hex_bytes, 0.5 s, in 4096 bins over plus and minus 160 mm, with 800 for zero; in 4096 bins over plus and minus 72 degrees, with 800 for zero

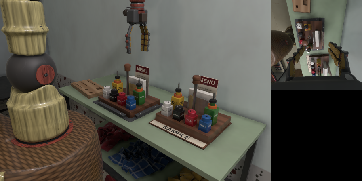R 7 187 1008, 0 100 -1, 71 1 70, 93. Base. Camera 460, 0 37 93, 100 -1 0

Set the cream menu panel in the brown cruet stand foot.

7FC808801800800800000800800800
